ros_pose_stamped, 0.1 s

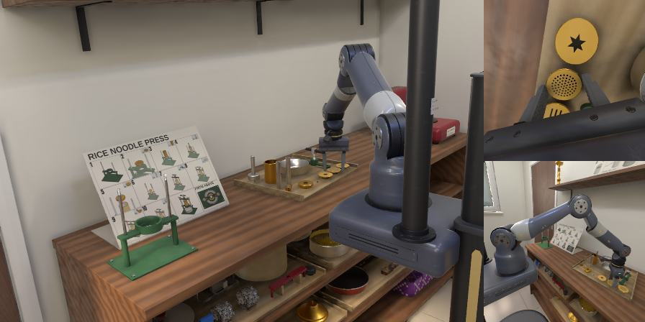R 526 -373 36, 0 -1 -100, 80 60 0, 57. Base. Camera -468 1009 597, 71 -64 -29, -68 -73 -7
pose: {position: {x: 0.5263, y: -0.3725, z: 0.0357}, orientation: {x: 0.446, y: 0.895, z: -0.003, w: 0.002}}
gripper: {position: 0.0567}
base: {forward: 0.0000, left: 0.0000, turn_left: 0.000}

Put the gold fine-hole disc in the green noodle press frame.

pose: {position: {x: 0.5263, y: -0.3726, z: 0.0356}, orientation: {x: 0.445, y: 0.895, z: -0.003, w: 0.002}}
gripper: {position: 0.0450}
base: {forward: 0.0001, left: 0.0001, turn_left: 0.001}
